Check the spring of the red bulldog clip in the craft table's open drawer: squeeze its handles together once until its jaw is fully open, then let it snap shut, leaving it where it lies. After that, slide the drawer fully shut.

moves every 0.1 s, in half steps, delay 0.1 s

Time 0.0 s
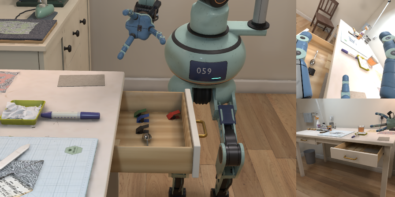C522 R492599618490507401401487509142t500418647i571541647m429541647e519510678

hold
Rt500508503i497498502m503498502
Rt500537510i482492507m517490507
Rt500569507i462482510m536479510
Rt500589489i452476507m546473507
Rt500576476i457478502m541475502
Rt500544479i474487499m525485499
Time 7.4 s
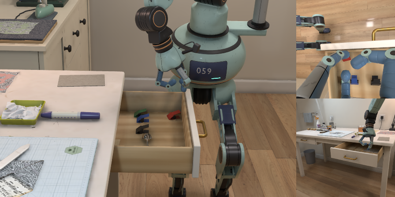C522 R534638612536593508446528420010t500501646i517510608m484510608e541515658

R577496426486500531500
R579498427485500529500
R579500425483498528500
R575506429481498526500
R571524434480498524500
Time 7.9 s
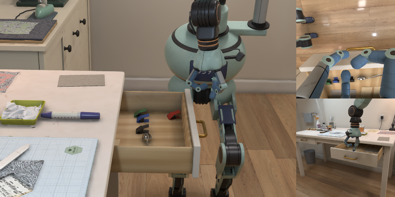C522 R554638591508600496443501418010t500501646i517510608m484510608e558515656

R563548444482498524500
R543574463483498521500
R524594483483498520500
R509606495486498516500
R504606501489496512500
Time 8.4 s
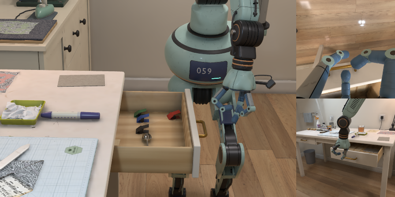C522 R566655580488597480447477418010t500501646i517510608m484510608e568528645

R499586504491496507500
R497566505493498504500
R497536503497500503500
R498512501
hold
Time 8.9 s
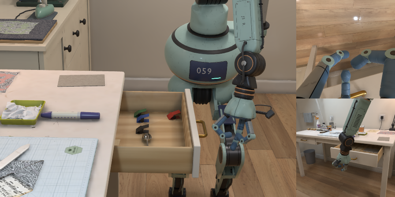C522 R566673580483595475450470419010t500501646i517510608m484510608e570538640

hold
hold
hold
R498500501
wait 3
R487500499
R475500499
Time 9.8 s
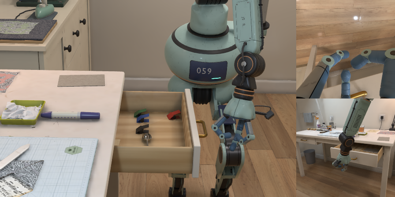C522 R566673580483595475450470419010t500501646i517510608m484510608e569538640

R469500501
R463500502
R452500501
R440500501
R425500501
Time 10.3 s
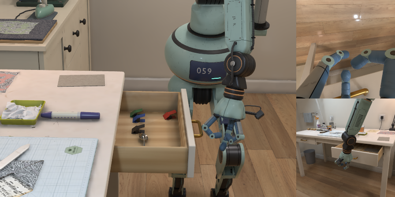C522 R555673580483595475450469419009t500501646i517510608m484509608e563538640

R417500501
R415502501m498501500
R413502502
R415500500
R415500501
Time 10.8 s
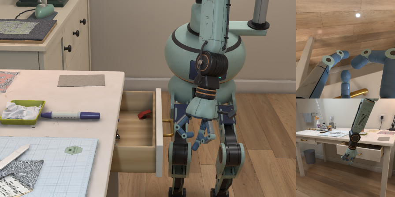C522 R533673580483595475450470419010t500501646i517510608m483509608e550538640

R413500502m499501501
R415500501
R419500500
R427502500
R440502501
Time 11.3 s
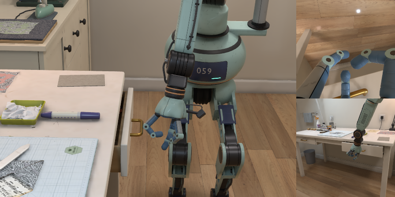C522 R510673581483595475450470419010t500501646i517510608m483510608e538541641

R452500499
R461500501
R469500501m500501500
R475502501500500500500
R481500499
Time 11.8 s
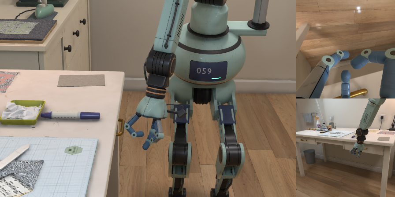C522 R499673581483595475450470419010t500501646i517510608m483510608e533543642

R485502498
Rm497501501
Rm497501501
Rm497502502
R496504499m496503502
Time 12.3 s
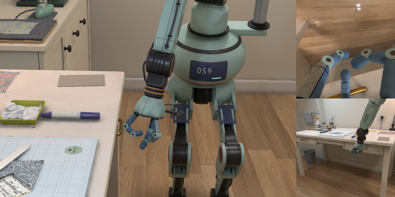C522 R498672581480595474451468419007t500501646i517510608m487507607e533542642

R518502499
R549500498
R579486498m497502501
R587470498m499500500
R583456499m501500500
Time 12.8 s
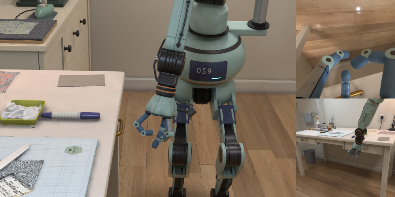C522 R512669580482595475450469419011t500501646i517510608m482510609e541538642

R573448500
R558450500
R542460501
R523478500
hold
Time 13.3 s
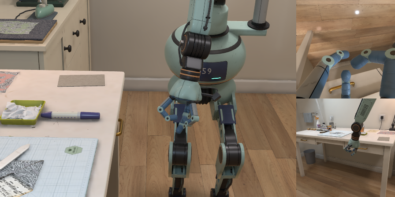C522 R526658580483595475450469419010t500501646i517510608m484510609e549528646

R500500500
hold
Rt500499501i500500501
Rt500488505i503502512m497501511
Rt500461509i517510531m483509531
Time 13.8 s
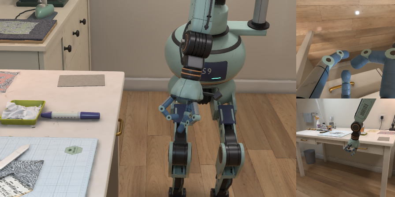C522 R526658580483595475450470419012t500497648i517510611m483510611e549528646

Rt500440505i540523537m460523537
Rt500436496i548527525m452527525
Ri534519508m466519508
Rt500477493i518510499m482510499
Ri507504498m493504498
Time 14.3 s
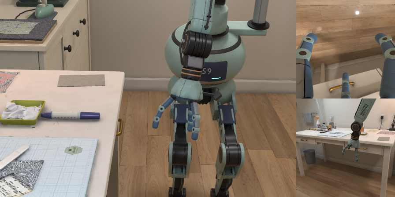C522 R526658580483595475450470419140t500422649i568539648m433538648e549528646

Rt500496498
hold
hold
hold
hold
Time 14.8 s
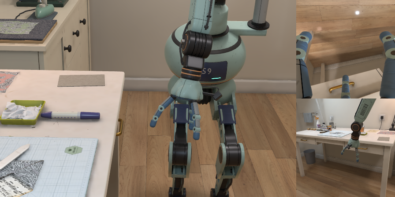C522 R526658580483595475450470419142t500418647i571541647m429541647e549528646

hold
hold
hold
hold
hold
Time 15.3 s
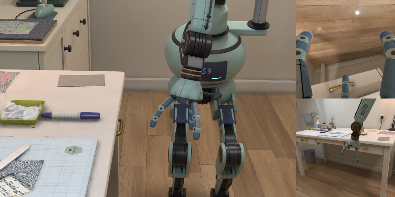C522 R526658580483595475450470419142t500418647i571541647m429541647e549528646

done
